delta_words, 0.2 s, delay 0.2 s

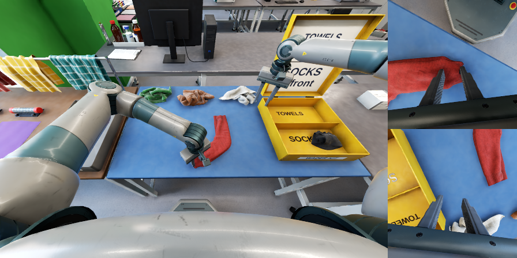R 355 472 515, 0 100 0, -87 0 50, 46. L 14 638 250, 4 100 3, -80 6 -60, 38. Base. Head 0 54. Camera 654, 0 82 58, 100 0 0

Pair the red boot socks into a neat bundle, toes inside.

R right 0 L down 3 B500500500
